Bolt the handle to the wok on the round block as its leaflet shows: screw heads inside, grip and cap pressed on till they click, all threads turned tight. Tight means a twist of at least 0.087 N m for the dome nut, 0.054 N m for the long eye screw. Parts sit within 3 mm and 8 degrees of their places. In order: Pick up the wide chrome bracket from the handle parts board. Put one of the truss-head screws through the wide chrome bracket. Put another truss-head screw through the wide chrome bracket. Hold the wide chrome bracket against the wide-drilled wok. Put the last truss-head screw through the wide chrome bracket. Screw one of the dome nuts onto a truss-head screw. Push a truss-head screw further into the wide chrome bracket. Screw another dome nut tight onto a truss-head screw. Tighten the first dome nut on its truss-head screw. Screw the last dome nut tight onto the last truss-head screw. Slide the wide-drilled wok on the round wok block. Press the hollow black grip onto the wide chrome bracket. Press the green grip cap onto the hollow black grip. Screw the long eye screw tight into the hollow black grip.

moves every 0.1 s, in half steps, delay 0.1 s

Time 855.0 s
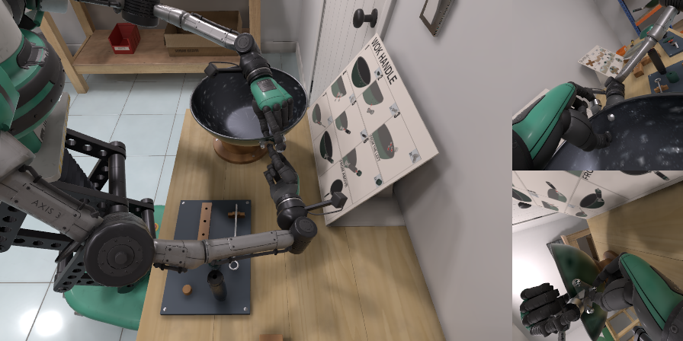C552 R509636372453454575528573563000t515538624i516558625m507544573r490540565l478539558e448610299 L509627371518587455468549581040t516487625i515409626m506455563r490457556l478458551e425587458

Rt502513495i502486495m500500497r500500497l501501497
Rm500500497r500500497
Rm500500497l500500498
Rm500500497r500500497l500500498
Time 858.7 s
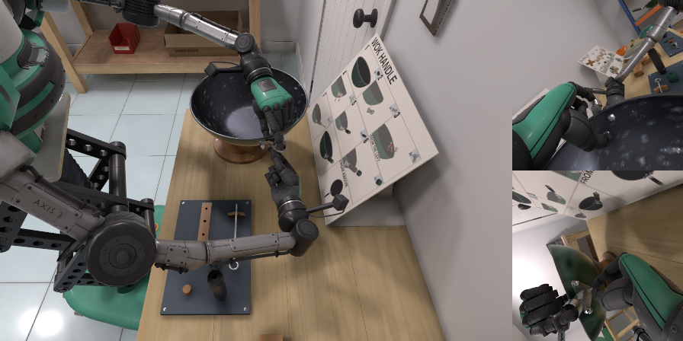C552 R510636371453454575528573563000t513542623i516555625m506544567r490541560l479540554e449610300 L509627371518588455468548582040t516487625i515410626m506455563r490457556l478458551e425587458

Rt502505498i501496498m500500504r500500503l500500503
Ri501495498m500500499r500500499l500501499
Rt501503499r500500498
Rt501503499m500500497r500500498l500500498
Rr500500498
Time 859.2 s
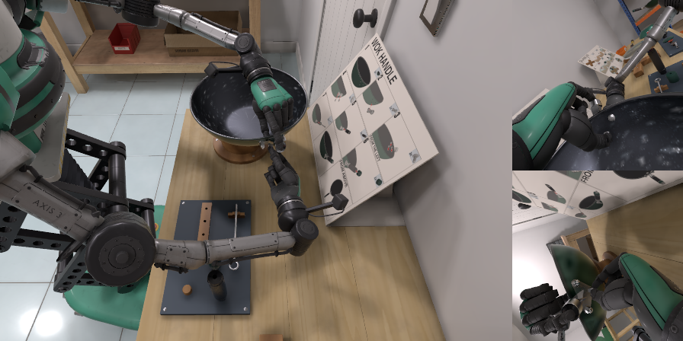C552 R510636372453454575528573563000t514541623i516556625m506544571r490540563l478539557e448610300 L509627371518588455468548582040t516487625i515410626m506455563r490457556l478458551e425587458

hold
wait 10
R500500500500500500500
hold
R499498503t500504499m500500499l501501499
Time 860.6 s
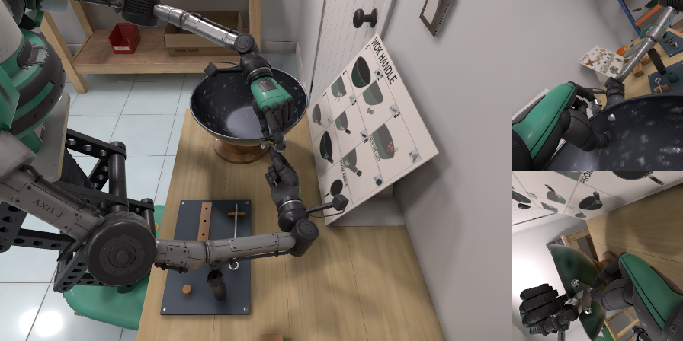C552 R510637371453454575528573563000t514541623i516555625m506544571r490540562l478539557e449610300 L509627371518588455468548582040t516487625i515410626m506455563r490457556l478458551e425587458

hold
hold
R500500500
hold
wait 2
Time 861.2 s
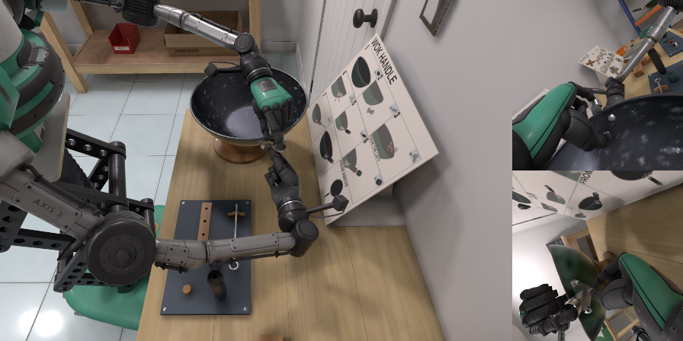C552 R510637371453454575528573563000t514541623i516556624m506544570r490540562l479540556e449610300 L509627371518587455468548581040t516487625i515410626m506455563r490457556l478458551e425587458

Rt500502499i500498499
Rt500501500i500499500
Rt500499500i500501500
Rt500498500i500502500
Rt500497500i500502500
Ri500502500
Rt500498500
Ri499502500
Ri499502500
hold
Ri500501500
Rt500498500m500500501r500500501l500500501
Rt501496501i500501501m500500502r500500502l500500502
Rt501496501m500499503
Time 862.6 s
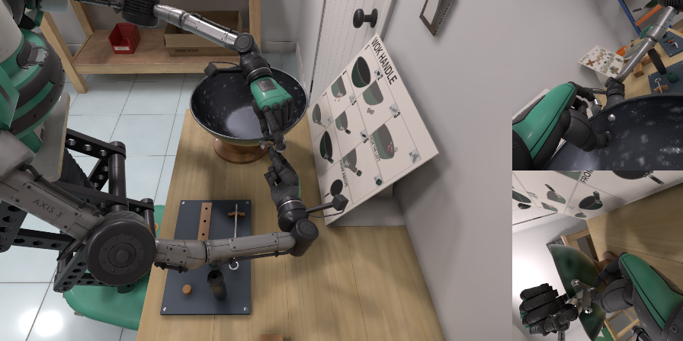C552 R510636371453454575528573563000t513538623i516558624m506544570r490540562l479540556e449610300 L509627371518587455468548581040t516487625i515410626m506455563r490457556l478458551e425587458

Rt501496501i499501501m500500502r500500502
Rm500500502r500500502l500499501
R501500502i500501500m500500502
R499496507
R498494510l501500501
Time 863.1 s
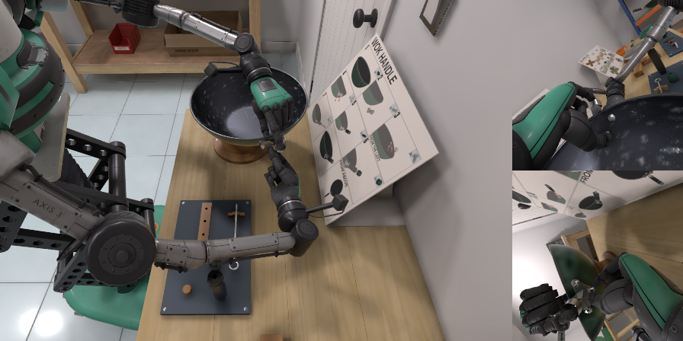C552 R510636372453454575528573563004t514533624i516560625m506543574r490540566l478539559e448610300 L509627371518587455468548581040t516487625i515410626m506455563r490457556l478458551e425587458

R499496507
R499498503
Rt501500500
hold
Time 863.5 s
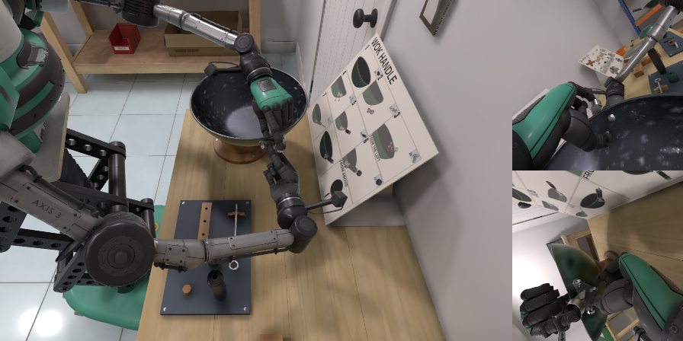C552 R509636373453454575528573563004t515533625i516560625m506543574r490540566l479539560e448610299 L509627371518587455468548581040t516487625i515410626m506455563r490457556l478458551e425587458

hold
hold
hold
hold
hold
Rt502500500
Rt502500501
hold
hold
hold
hold
Rt502500499
hold
hold
Rt502501500
hold
hold
hold
hold
Rt502502499
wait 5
Rt502503500
hold
hold
hold
hold
R501502502
R499504503t501503500
hold
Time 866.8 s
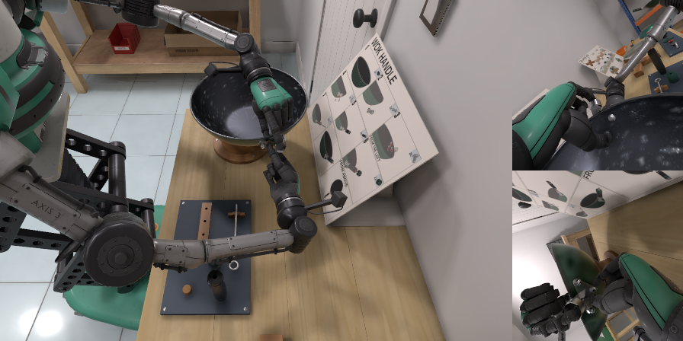C552 R509636373453454575528573563005t515533625i516561625m506543574r490540566l479539560e448611299 L509627371518587455468548581040t516487625i515410626m506455563r490457556l478458551e425587458

hold
hold
hold
hold
hold
Rt501501499
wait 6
Rt500499500
hold
Rt499499500
hold
Rt499499501
hold
R500500500
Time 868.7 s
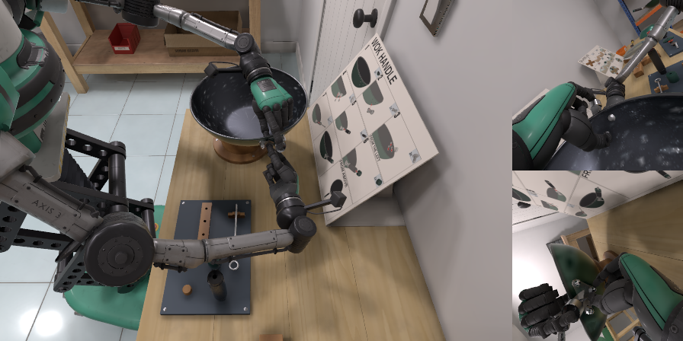C552 R509636373453454575528573563005t515533625i516561625m506543574r490540566l479539560e448611299 L509627371518587455468548581040t516487625i515410626m506455563r490457556l478458551e425587458

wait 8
Rt501505499i500498500
Rt500507499i500496500
Ri500496500
R501500502t501500500i500495500
Rt501504499i501496499
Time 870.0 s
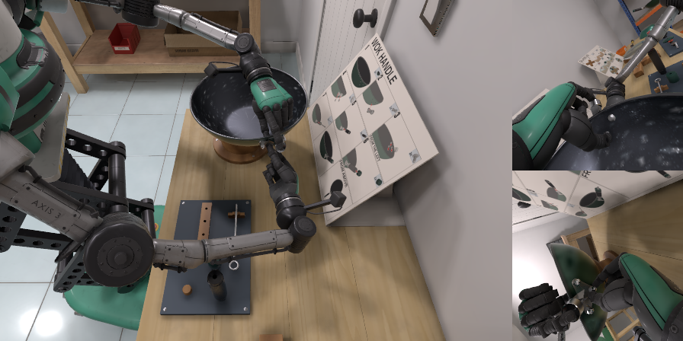C552 R509636373453454575528573563000t515535625i516558626m506543574r490540566l479539560e448611299 L509627371518587455468548581040t516487625i515410626m506455563r490457556l478458551e425587458

Rt501509497i501491497m500500497r500500498l500500498
Rt501516495i502488495r500500497
Ri502488495m500500497l501500497
Rt502516495i502487495m500500497r500500497
Rm500500497r500500497l501500498
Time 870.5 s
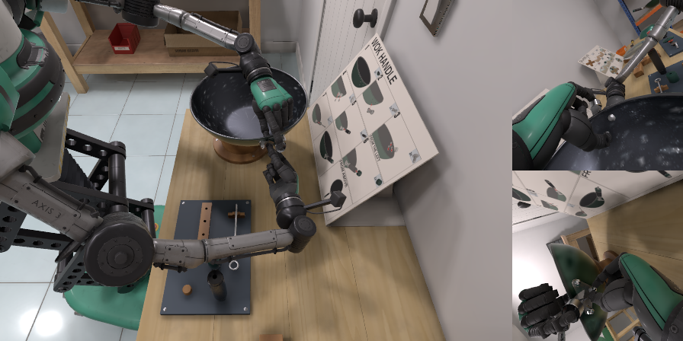C552 R509636373453454575528573563000t514537624i516557625m506544572r490540564l479539557e448611299 L509627371518587455468548581040t516487625i515410626m506455563r490457556l478458551e425587458

Rm500500497l500500498
Rm500500497r500500497l500500498
hold
Rt503515495m500500497r500501497l500501498
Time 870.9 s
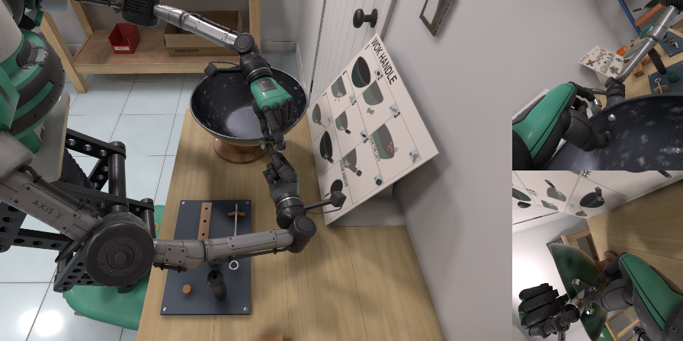C552 R509636373453454575528573563000t514537624i516557625m506544568r490540561l479539555e448611299 L509627371518587455468548581040t516487625i515410626m506455563r490457556l478458551e425587458

Rt503520493i503483493m500500497l500501498
Rt504522491i504481492m500500497r500501498l500501498
Ri504480492m500501497r500501498
Ri502480491l500501499
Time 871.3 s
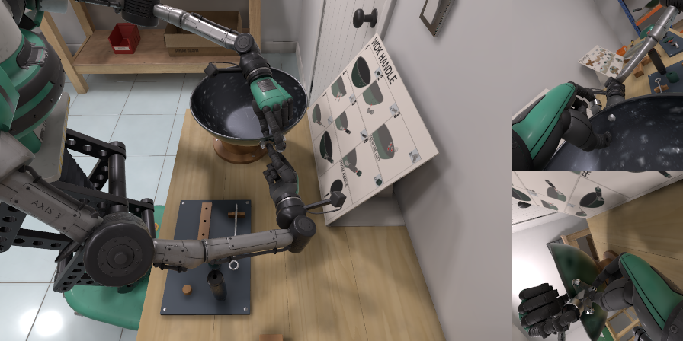C552 R509636373453454575528573563000t514537624i518556625m506544565r490541558l479540552e448611299 L509627371518587455468548581040t516487625i515410626m506455563r490457556l478458551e425587458

Rt503521491i495484492r500501499l500501499
hold
R496504502500498500500
hold
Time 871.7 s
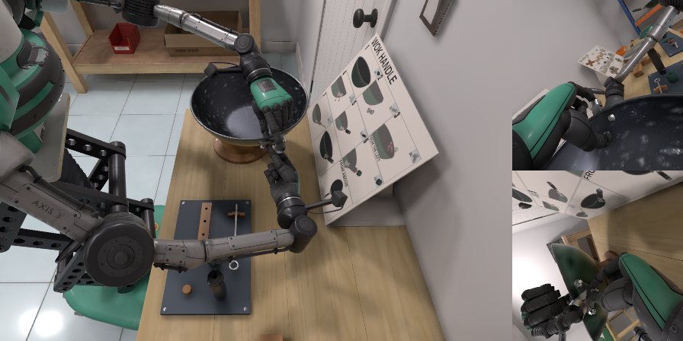C552 R509636373453454575528573563000t512538624i522553625m506545563r490542556l478542551e448611299 L509627371518588455468548582040t516487625i515410626m506455563r490457556l478458551e425587458

hold
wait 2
Rt502510497i497491496
Rt500501500i500501500
R498504501t500499500
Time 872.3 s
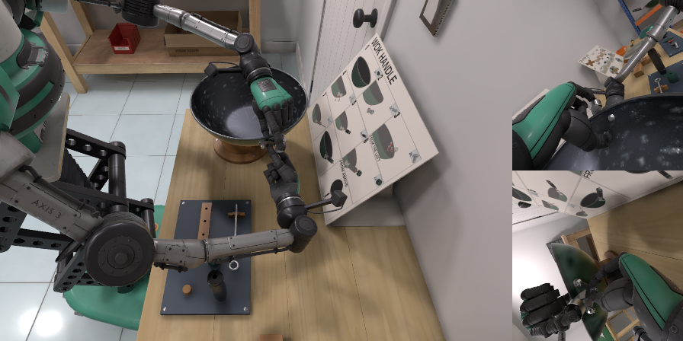C552 R509636373453454575528573563000t513538624i522554625m506545563r490542556l478542551e448610299 L509627371518587455468548582040t516487625i515410626m506455563r490457556l478458551e425587458

Rt501499500i501502500
Rt501498500i501502500
Rt500498500i500502500m500500501
Rt501498499i499503500m500499503r500499502l500499501
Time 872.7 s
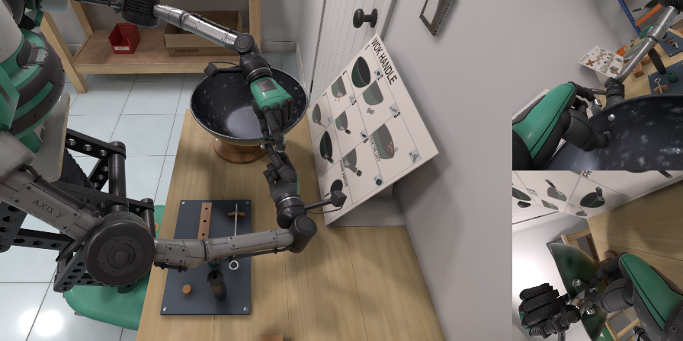C552 R509636373452454575528572563001t513535624i523557625m506545563r490542556l478542551e448611300 L509627371518587455468548581040t516487625i515410626m506455563r490457556l478458551e425587458

Ri498502500
Rt501499500i498501500m500499503
Ri497501501m500500505r500500502l500500502
Rt501500501i496501501m500500506r499501504l501499505
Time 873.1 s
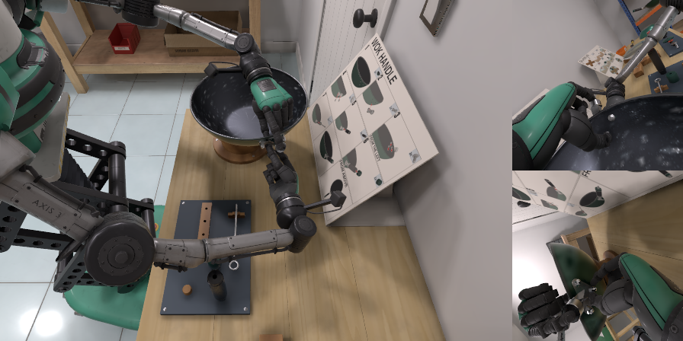C552 R509636373452454575528572563003t514533624i521559625m506544566r490541558l478541552e448611300 L509627371518587455468549581040t516487625i515410626m506455563r490457556l478458551e425587458

Rm500500506r500499506l500500504
Rt501500500m500500504l500499502
Ri498501499r500499503l500500502
Rm500500501r500500502
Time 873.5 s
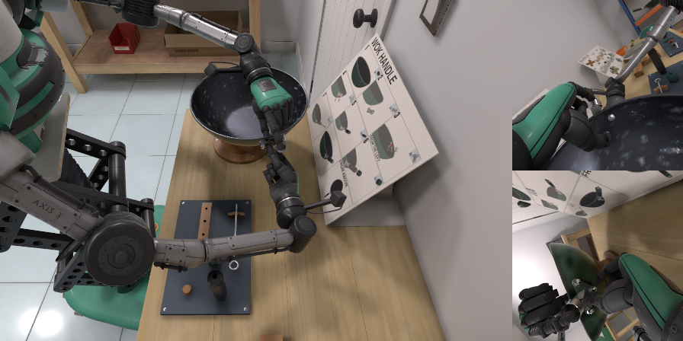C552 R509636373452454575528572563004t514533624i517560626m506544573r490540564l478540556e448611300 L509627371518587455468549581040t516487625i515410626m506455563r490457556l478458551e425587458

Rm500500501
Rl501500501
hold
Rl500500501
Rl500499501
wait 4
R500500500503504492500
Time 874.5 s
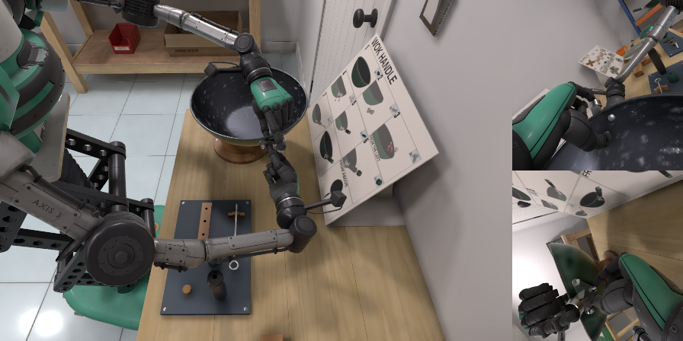C552 R509636373452454575528572563004t515533624i516561625m506544574r490540566l478539559e448611300 L509627371518587455468549581040t516487625i515410626m506455563r490457556l478458551e425587458

R502498499504510485500
R502498499506512480500
R502500499507510481500
R500500500504506489500
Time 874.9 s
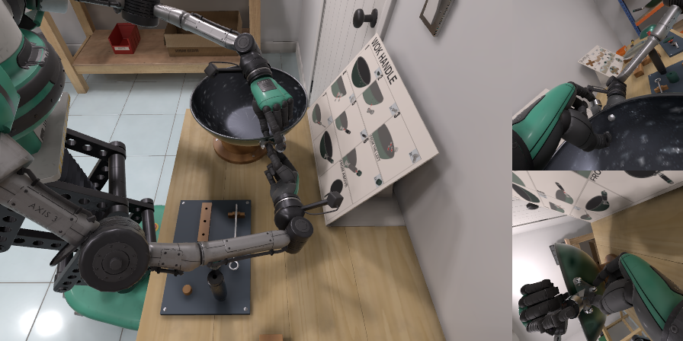C552 R509636373452456576538568563004t515533624i516561625m506544574r490540566l479539559e446612298 L509627371518587455468549581040t516487625i515410626m506455563r490457556l478458551e425587458

hold
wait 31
Rt501504500i500497500
Rt500504500
Rt500504500i500496500
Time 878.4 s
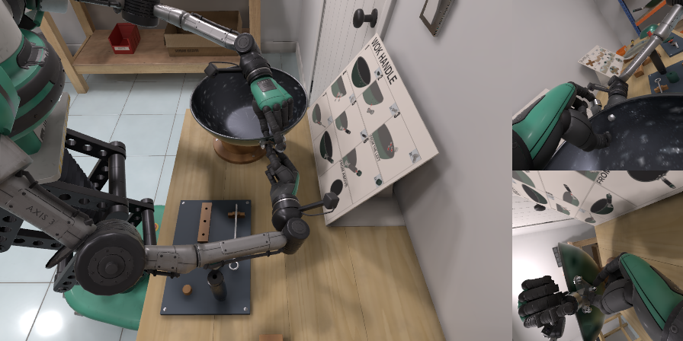C552 R509636373452457577543565563004t515534624i516561625m506544574r490540566l479539559e444613297 L509627371518587455468549581040t516487625i515410626m506455563r490457556l478458551e425587458

Ri500498500
Rt501507498i501493498m500500499
Rt502516494i503484494m500500497r500500497l501501498
Rt503524489i504477489
Rm500500497r500500497l501501497
Rt502523490i503477489m500500497r500500497
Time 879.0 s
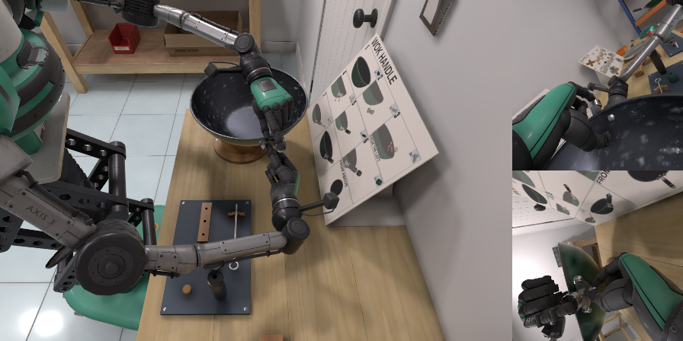C552 R509636373452457577543565563000t515538624i518557625m506544572r490540563l479540557e444613297 L509627371518587455468549581040t516487625i515410626m506455563r490457556l478458551e425587458

Rt503523490m500500497r500500497l500500498
Rm500500497r500500497l500500498
Rm500500497r500500497l500500498
hold
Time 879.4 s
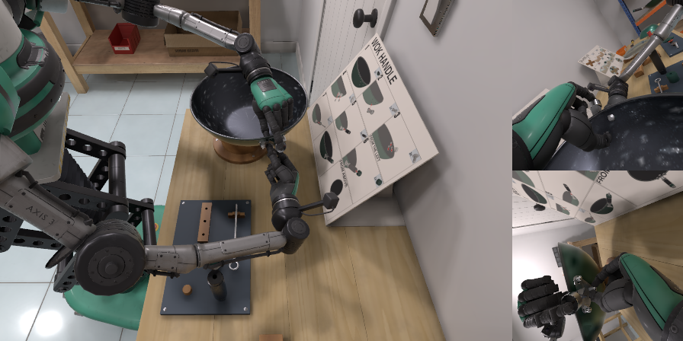C552 R509636373452457577543565563000t515538624i518557625m506544568r490540560l479540555e444613297 L509627371518587455468549581040t516487625i515410626m506455563r490457556l478458551e425587458

Rm500500497r500501497l500501498
hold
Rm500500497l500501498
hold
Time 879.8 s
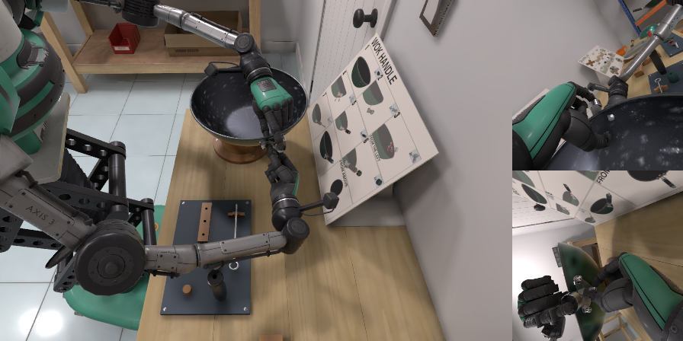C552 R509636373452457577543565563000t515538624i518557625m506544565r490541557l479541552e444613297 L509627371518587455468549581040t516487625i515410626m506455563r490457556l478458551e425587458

Rm500501498r499501499l500501499
hold
hold
Rt504524490r500502499
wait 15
R502500499498494510500
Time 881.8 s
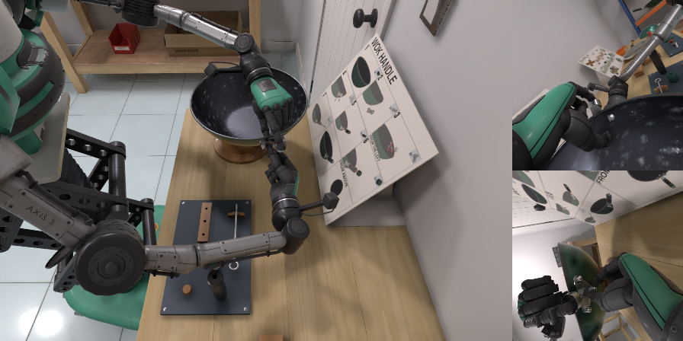C552 R509636373452457577543565563000t516538624i518557625m506545562r490543556l478542551e444613297 L509627371518587455468549581040t516487625i515410626m506455563r490457556l478458551e425587458

R503500501494488520500
R503500501494490516500
Rt506524490
hold
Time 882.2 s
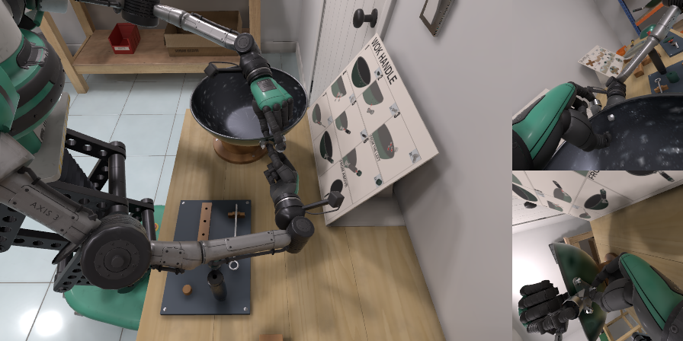C552 R509636373452455575533570563000t514538624i518557625m506545562r490543556l478542551e447611299 L509627371518587455468549581040t516487625i515410626m506455563r490457556l478458551e425587458

hold
R502502499497494512500
R500502500495490522500
R501500502495492518500
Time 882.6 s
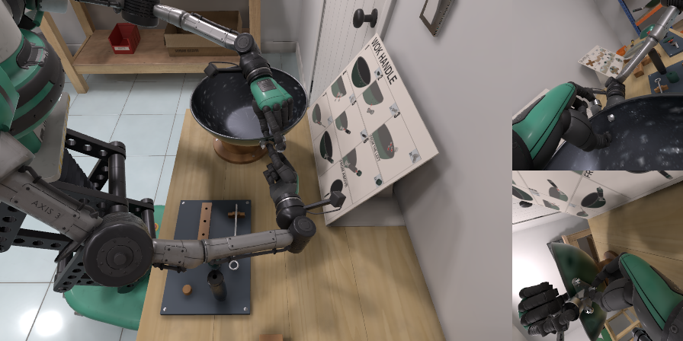C552 R509636373453453574525574563000t515538624i518557625m506545562r490543556l478542551e448610300 L509627371518587455468549581040t516487625i515410626m506455563r490457556l478458551e425587458

R501500502497496508500
hold
hold
R500500500498496510500
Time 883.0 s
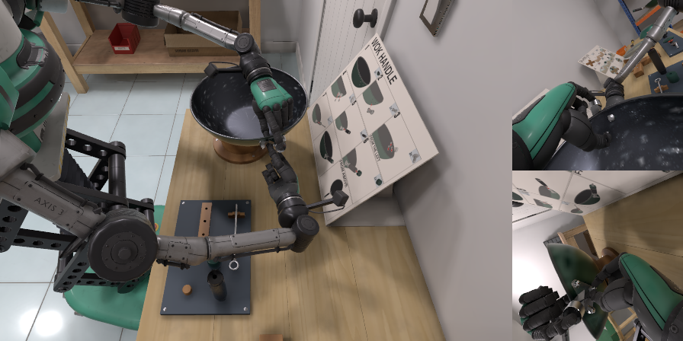C552 R509636373453452574522575562000t514538624i518557625m506545562r490543556l478542551e449610301 L509627371518587455468549581040t516487625i515410626m506455563r490457556l478458551e425587458

R500502500495492518500
R500502500496492515500t508524490
hold
hold
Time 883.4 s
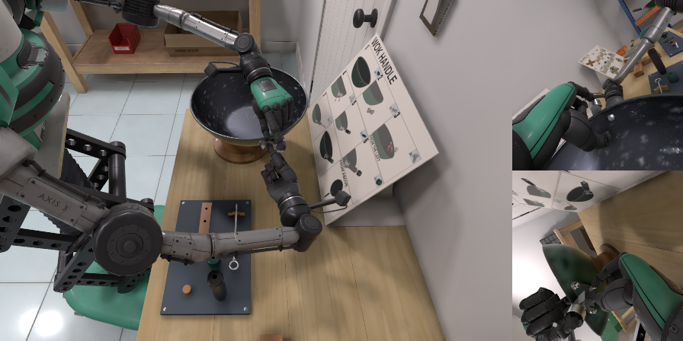C552 R509636373455449573512578561000t514538624i518556625m506545562r490543556l478542551e451609303 L509627371518587455468549581040t516487625i515410626m506455563r490457556l478458551e425587458

hold
R500500500495496509500
R500500500493492517500t509525489i502478490
R500500500495494513500
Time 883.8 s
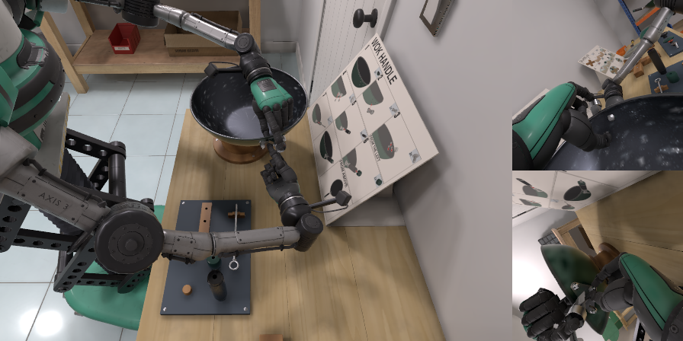C552 R509636373456449574506580559000t514538624i518556625m506545562r490543556l478542551e452608304 L509627371518587455468549581040t516487625i515410626m506455563r490457556l478458551e425587458

hold
hold
hold
R500500500496496511500t511525489
R500500500494494516500
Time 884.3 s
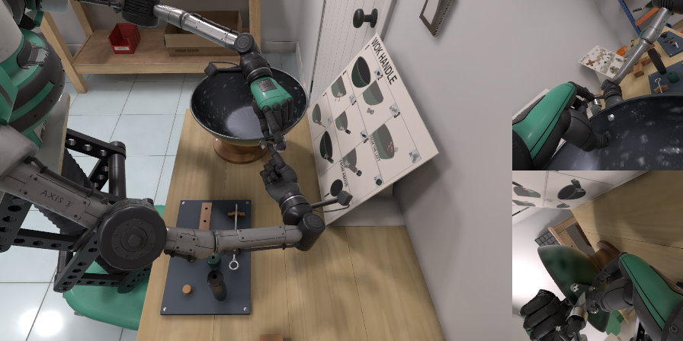C552 R509636373456448574504581559000t514538624i517557625m506545562r490543556l478542551e453607305 L509627371518587455468549581040t516487625i515410626m506455563r490457556l478458551e425587458

R500500500495494513500
hold
Rt506523489i503481491
hold
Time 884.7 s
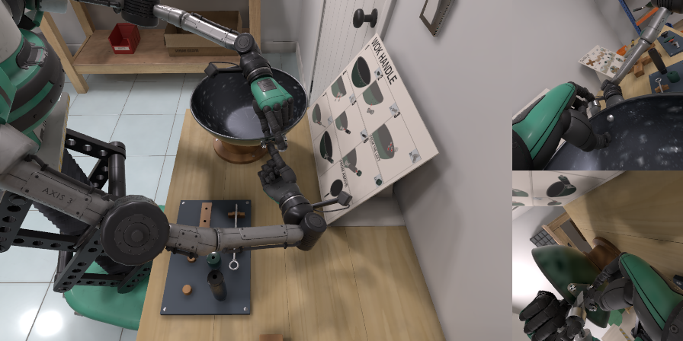C552 R508636373458447573495582557000t518539624i517555624m507545562r490543556l478542551e453607306 L509627371518587455468549581040t514487625i514410626m506455563r490457556l478458551e425587458

hold
Rt505522490i502479490
R503500501500500500500
hold
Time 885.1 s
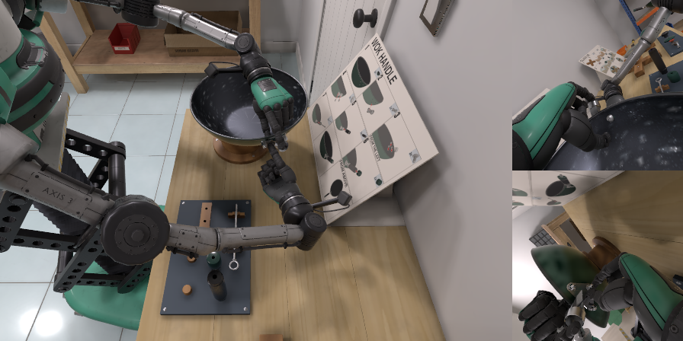C552 R508636373457447573495582557000t518540623i518555625m507545562r490543556l478542551e454607306 L509627371518587455468549581040t514487625i514410626m506455563r490457556l478458551e425587458

Rt500522490
R504502503
hold
Rt499520492i502489495m500500501r500499501
Rt497509496i500499499m500500504r500498504l500500502
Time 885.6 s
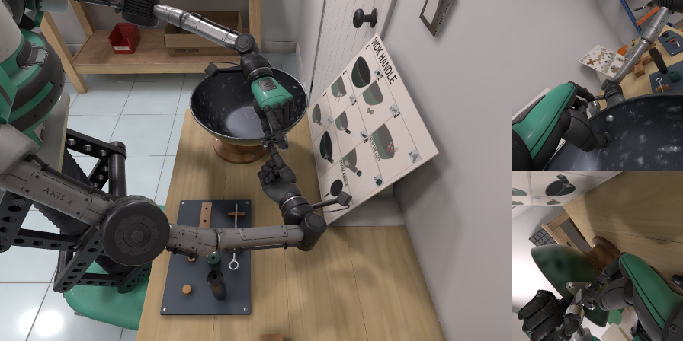C552 R508636372457447573495582557000t519541623i518547622m507545562r490543556l478542551e453607306 L510627372518587455468549581040t514487625i514410626m506455563r490457556l478458551e425587458

Rt497495500i498511503m500499509r500498507l501497505
Rt497490501i497515504m500499507r500498508l501497507
Rt498489501i498516504r500499503
Rt499493501i498512503m500500502r500500502l500500504
